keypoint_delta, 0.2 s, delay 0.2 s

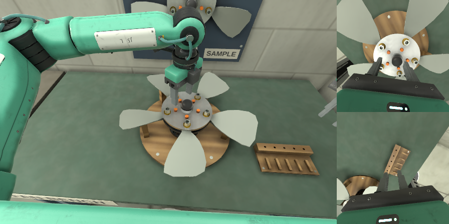R 436 326 254, -2 100 0, 49 1 -87, 26. L 43 354 367, 0 100 0, 69 0 72, 62. Base. Head 3 50. Camera 532, 0 77 64, 100 0 0

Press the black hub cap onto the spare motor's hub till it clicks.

R498499500500500501500500501 L401475490507501505494500492 B500500500 E499500
